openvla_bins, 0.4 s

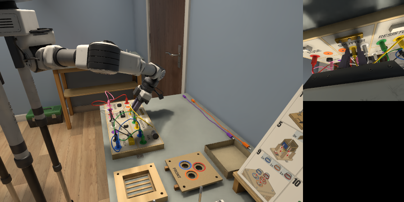R -94 47 943, -53 82 19, 29 39 -87, 22. Base. Camera 1285, -3 -90 -43

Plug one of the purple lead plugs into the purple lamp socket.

129 118 124 128 128 128 65 128 128 128
